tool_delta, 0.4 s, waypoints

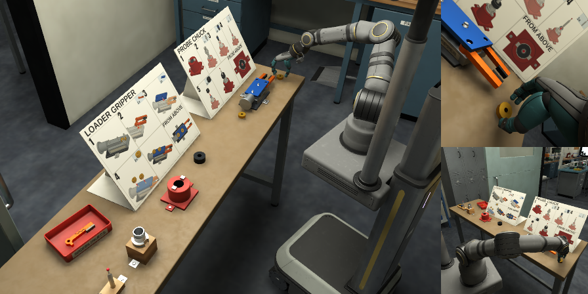R 266 1019 1606, 0 100 0, -88 0 47, 39, tips 13 14 104, 17 65 105, 4 65 105. Base. Camera 1048, 0 67 74, 100 -1 0

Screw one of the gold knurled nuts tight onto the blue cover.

R501501513500500500491t500505500i500496500m500496500
